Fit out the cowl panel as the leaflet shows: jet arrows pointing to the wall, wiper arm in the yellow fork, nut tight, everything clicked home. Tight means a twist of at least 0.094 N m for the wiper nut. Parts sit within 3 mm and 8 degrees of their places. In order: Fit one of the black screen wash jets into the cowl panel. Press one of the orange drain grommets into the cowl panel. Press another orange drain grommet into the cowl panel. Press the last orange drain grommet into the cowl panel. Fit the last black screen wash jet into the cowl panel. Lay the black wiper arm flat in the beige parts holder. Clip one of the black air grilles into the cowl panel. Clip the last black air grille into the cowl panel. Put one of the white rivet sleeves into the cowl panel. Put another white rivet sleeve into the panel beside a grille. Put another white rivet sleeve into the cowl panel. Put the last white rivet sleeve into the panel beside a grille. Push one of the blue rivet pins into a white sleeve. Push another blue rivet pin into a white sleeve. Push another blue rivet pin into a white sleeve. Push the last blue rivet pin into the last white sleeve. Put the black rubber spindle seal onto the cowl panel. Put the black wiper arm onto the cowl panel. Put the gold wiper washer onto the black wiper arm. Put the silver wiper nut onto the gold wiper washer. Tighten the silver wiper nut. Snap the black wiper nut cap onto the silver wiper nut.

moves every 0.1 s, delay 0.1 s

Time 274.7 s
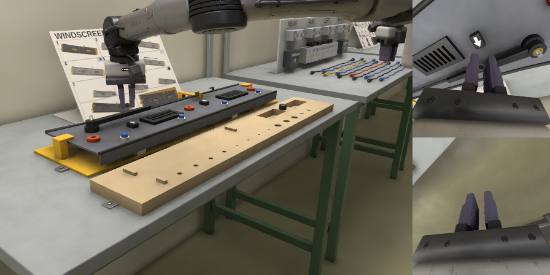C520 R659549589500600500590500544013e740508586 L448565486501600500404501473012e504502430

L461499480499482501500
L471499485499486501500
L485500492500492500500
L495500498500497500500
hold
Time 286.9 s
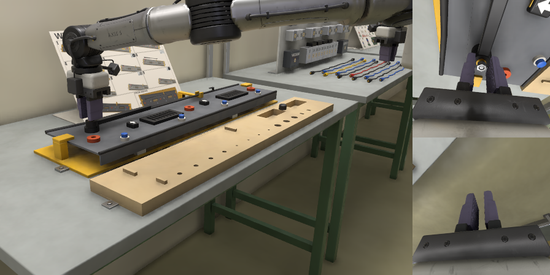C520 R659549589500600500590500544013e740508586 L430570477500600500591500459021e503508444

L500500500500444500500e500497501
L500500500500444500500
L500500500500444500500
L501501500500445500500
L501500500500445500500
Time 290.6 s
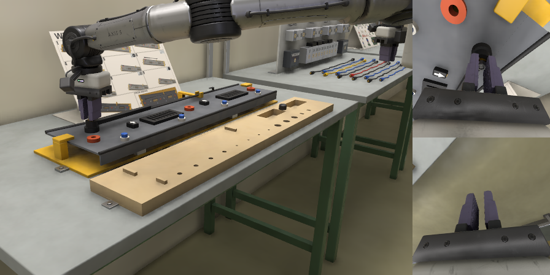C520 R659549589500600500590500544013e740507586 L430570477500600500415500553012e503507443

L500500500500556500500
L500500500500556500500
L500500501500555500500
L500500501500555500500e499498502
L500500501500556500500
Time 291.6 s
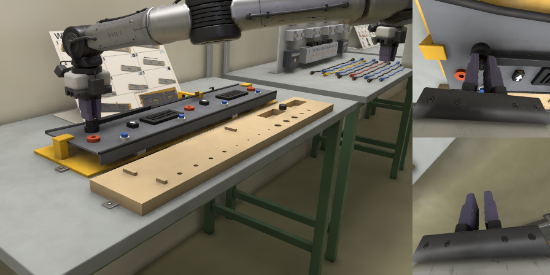C520 R659549589500600500590500544013e740507586 L430570476500600500584500554012e503508444

L500500501500555500500e499498501
L500500501500555500500
L500500501500556500500
L500500501500556500500
L500500501500556500500
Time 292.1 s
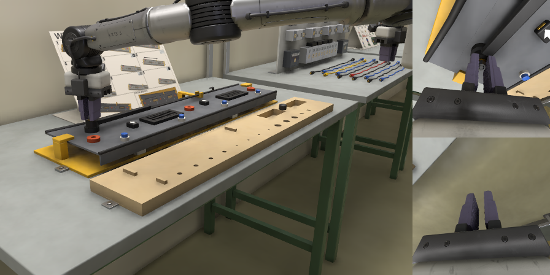C520 R659549589500600500590500544013e740508586 L430570476500600500591500458012e503508444

L501500501500555500500
L501500501500555500500
L501500501500556499500e501498501
L501500501500553499515
L501500501500533500509
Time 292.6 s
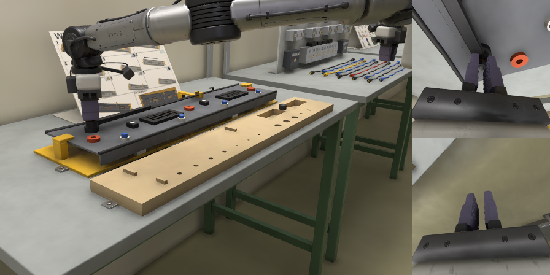C520 R659549589500600500590500544013e740507586 L430570477500600500523500403012e503508444

L501500501500513500500
hold
hold
hold
L500500499500495500500
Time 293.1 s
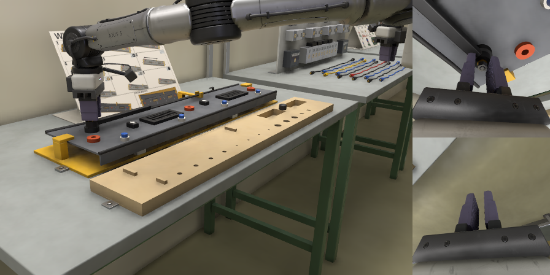C520 R659549590500600500590500544013e740507586 L430570477500600500503500400021e503508444

L500500499500477500500
L500500500500457500500
L500500500500447500500
L500500500500445500500
L500500500500444500500e499497501
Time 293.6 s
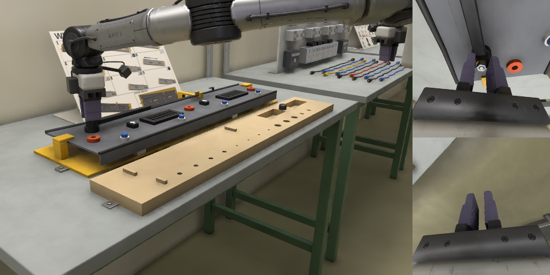C520 R659549590500600500590500544013e740507586 L430570477500600500568500426021e503508443

L500500500500444500500
L499499500500444500500
L500500500500444500500
L500501500500445500500
L500500500500445500500
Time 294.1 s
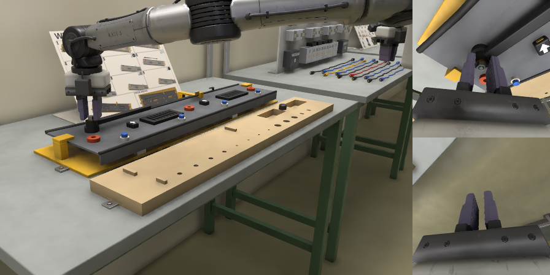C520 R659549590500600500590500544013e740508586 L430570477500600500598500518021e503508444

L500500500500444500500
L500500500500444500500e501497500
L500500500500444500500
L500499500500445500500
L500500500500445500500
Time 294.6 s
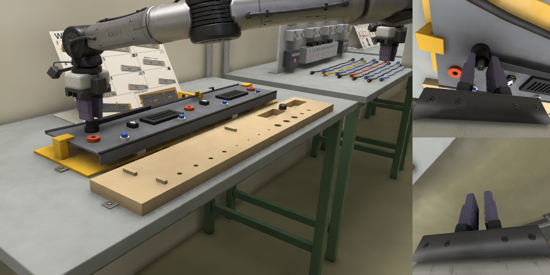C520 R659549589500600500590500544013e740507586 L430570477500600500546500589021e503508444

L500500500500444500500
L500500500500444500500
L500500500500444500500
L500500500500445500500e501496499
L500500500500444500500
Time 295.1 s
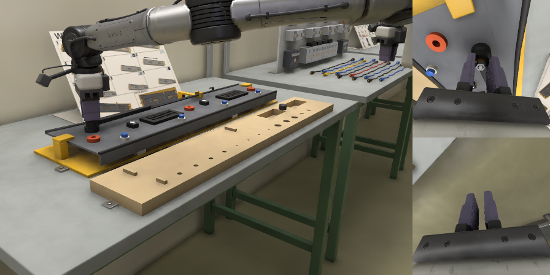C520 R659549589500600500590500544013e740507586 L430570477500600500442500581021e503508444

L500500500500444500500
L500500500500445500500
L500500500500445500500
L500500500500444500500
L500500500500444500500
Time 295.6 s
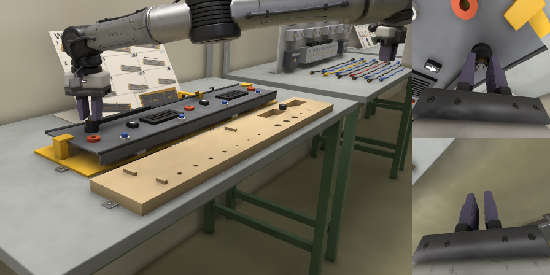C520 R659549589500600500590500544013e740507586 L430570477500600500400500494021e503508444

L500500500500448500500
L500500500500467500500e500495500
L500500500500487500500
hold
L500500500500500500479
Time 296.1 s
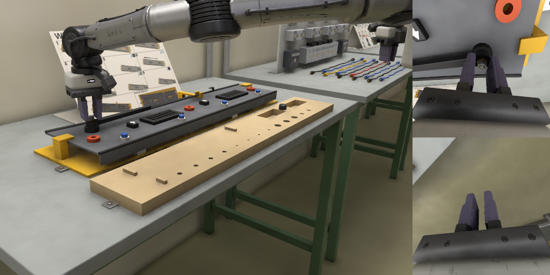C520 R659549589500600500590500544013e740507586 L430570477500600500415501447021e503507444

hold
hold
L500500500
hold
hold
hold
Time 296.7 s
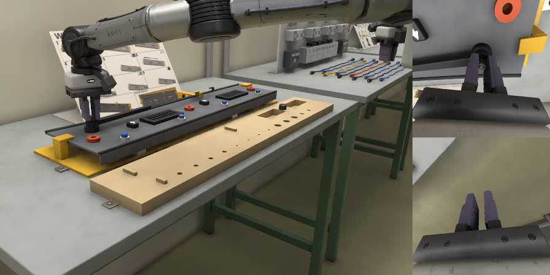C520 R659549589500600500590500544013e740507586 L430570477500600500415500447012e503507444

hold
L501500500500523500500
L501500500500545500500
L501500500500555500500
L501500500500555500500
L500500500500556500500
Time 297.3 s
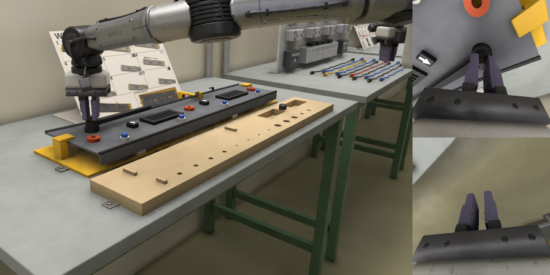C520 R659549590500600500590500544013e740507586 L430570477500600500400500505012e503507444

L500500500500556500500
L500500500500556500500
L500500500500556500500
L499500500500555500500
L499500500500555500500e501498501
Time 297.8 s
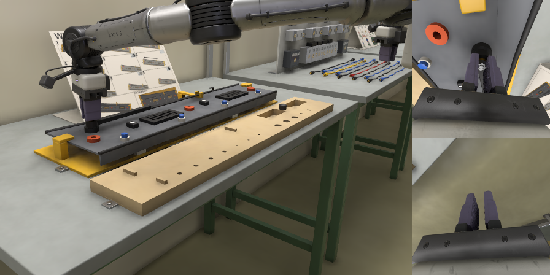C520 R659549589500600500590500544013e740507586 L430570477500600500451500587012e503508444

L499500500500556500500
L499500501500556500500
L499500501500556500500
L499500501500556501500
L499500501500556501500
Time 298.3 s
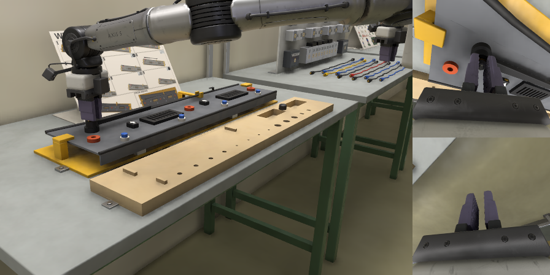C520 R659549589500600500590500544013e740507586 L430570476500600500556500583012e503508443

L499500501500556500500e501498501
L499500502500555500500
L500500502500555500500
L500500502500556500500
L500500502500556500500
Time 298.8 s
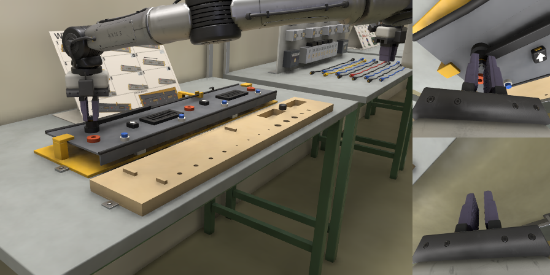C520 R659549589500600500590500544013e740507586 L430571476500600500600500497012e503508444

L500500502501556500500
L500500502501556500500
L501500502500556500500e499497500
L501500502500555500500
L501500502500555500500
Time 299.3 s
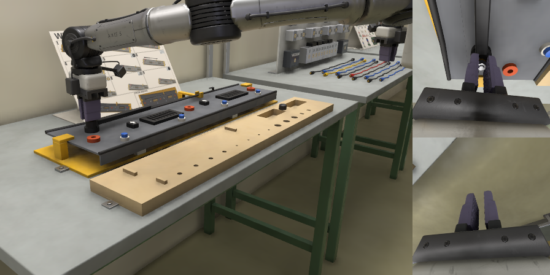C520 R659549589500600500590500544013e740507586 L430571476500600500559500419012e503508444

L501500501500552499515
L501500501500534499509
hold
L501500501500502500500
hold
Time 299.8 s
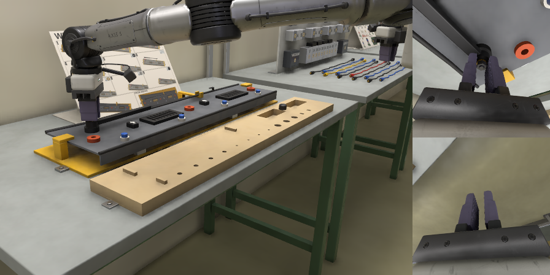C520 R659549590500600500590500544013e740507586 L430571477500600500503500400021e503508444

hold
L500500500500496500500
L501500500500477500500
L501500500500457500500
L500500500500447500500
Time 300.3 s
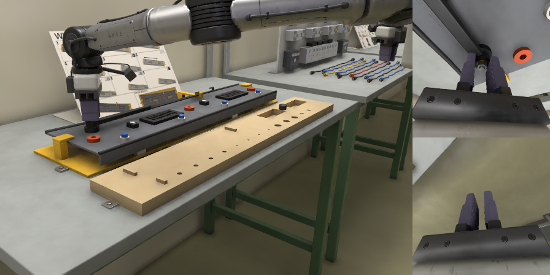C520 R659549589500600500590500544013e740507586 L430571477500600500534500406021e503508444

L500500500500445500500
L500500500500444500500e499497501
L500500500500444500500
L499500500500445500500
L500500500500445500500
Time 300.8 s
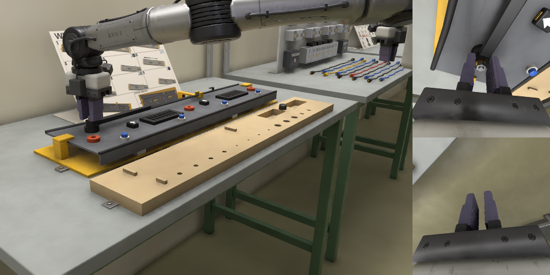C520 R659549589500600500590500544013e740508586 L430571477500600500595500468021e503508444

L500500500500444500500
L500500500500444500500
L500500500500444500500
L500500500500444500500e500497500
L500500500500445500500
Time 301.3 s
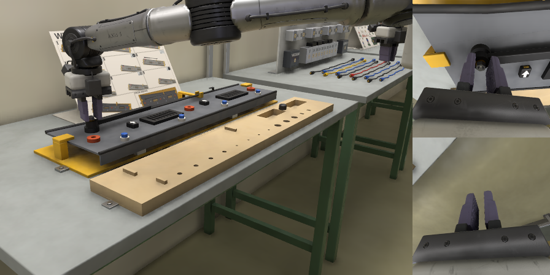C520 R659549590500600500590500544013e740508586 L430571477500600500577500563021e503509444

L500500500500445500500
L500500500500444500500
L500500500500444500500
L500500500500445500500
L500500500500445500500
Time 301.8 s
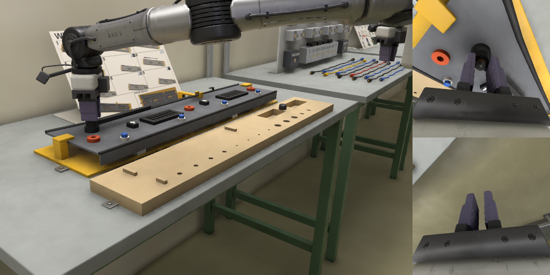C520 R659549589500600500590500544013e740508586 L430571477500600500488500599021e503508444

L500500500500444500500e500497500
L500500500500444500500
L500499500500444500500
L500500500500445500500
L500500499500445500500
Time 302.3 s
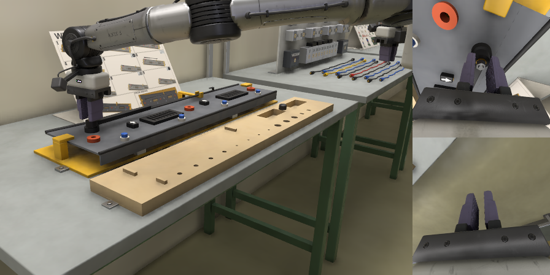C520 R659549589500600500590500544013e740508586 L430571477500600500406500534021e503508444

L500500500500444500500
L500500500500444500500e500497500
L500500500500448500500
L500500500500467500500
L500500500500487500500
